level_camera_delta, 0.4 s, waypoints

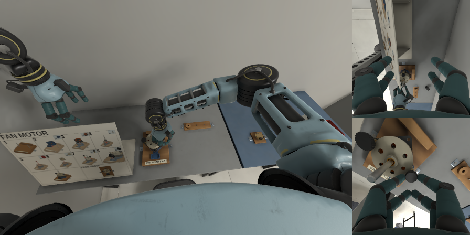R -55 541 218, 7 100 -6, 67 0 74, 22, tips 18 -19 131, 19 19 131, -19 7 128, -19 -8 127. L -358 337 250, 0 100 0, -11 0 99, 77, tips 18 47 131, 19 -47 131, -19 -47 131, -19 46 131. Base. Head -8 57. Camera 1451, 0 84 54, 100 0 0

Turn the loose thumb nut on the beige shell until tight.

R504500516500392500505t500498500i500502500m500507501r500494501 L500500500500500500499t500500500i500500500m500500500r500500500
